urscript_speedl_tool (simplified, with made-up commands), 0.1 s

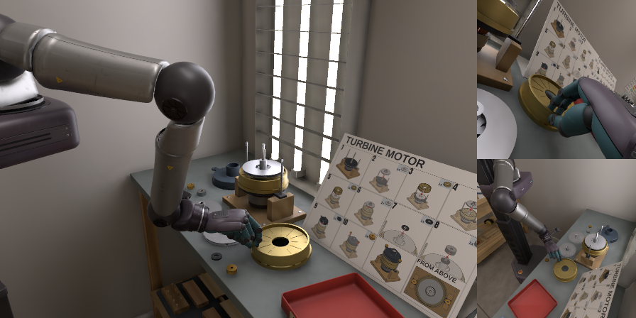R 28 534 788, 54 84 5, 84 -54 6, 0, tips 15 40 123, 25 54 125, 6 55 125, -10 43 56, -22 42 51. Base. Camera 572, 0 37 93, 100 1 0

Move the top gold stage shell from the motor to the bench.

speedl(in_tool([-0.004, 0.009, -0.012, 0.00, 0.00, 0.00]), a=5)
rq_move(255)
set_thumb([-0.005, -0.079, 0.021])
set_index([0.005, 0.049, 0.010])
set_middle([-0.002, 0.053, 0.016])
set_ring([0.000, 0.000, 0.000])
set_little([0.000, 0.000, 0.000])
set_base([0.000, 0.000, 0.00])
